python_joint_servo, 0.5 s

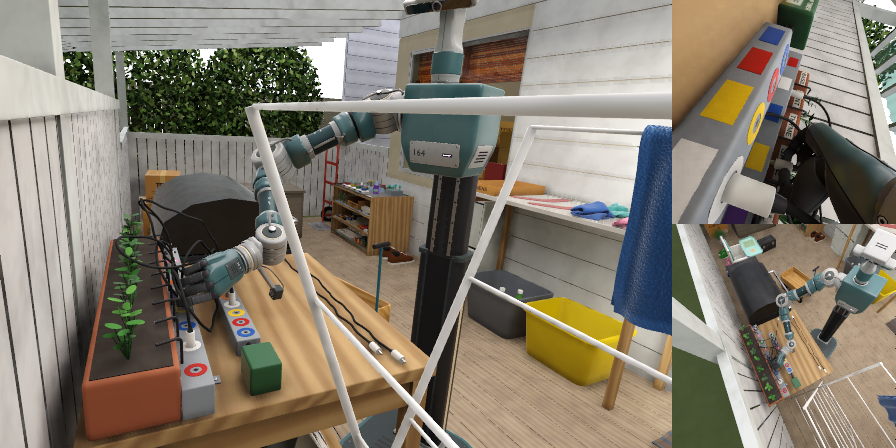R joints 54 40 -91 85 -28 -52 39, 679 -195 71, 70 -60 -39, 68 73 10, 1, tips 15 35 106, 18 57 107, 7 45 63, -10 43 56, -22 42 51. Torso joints 811. Base. Camera 1053 484 421, -76 -61 -25, -64 77 6
arm.servo_j([0.951, 0.702, -1.584, 1.492, -0.487, -0.902, 0.681])
arm.gripper.move(0.001)
arm.move_thumb(0.015, 0.035, 0.106)
arm.move_index(0.018, 0.057, 0.107)
arm.move_middle(0.007, 0.045, 0.063)
arm.move_ring(-0.010, 0.043, 0.056)
arm.move_little(-0.022, 0.042, 0.051)
torso.move(0.811)
base.move(0.000, 0.000, 0.000)

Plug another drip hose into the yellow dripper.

arm.servo_j([0.861, 0.694, -1.555, 1.426, -0.748, -0.902, 0.986])
arm.gripper.move(0.000)
arm.move_thumb(0.022, 0.063, 0.085)
arm.move_index(0.025, 0.031, 0.086)
arm.move_little(-0.021, 0.042, 0.051)
torso.move(0.810)
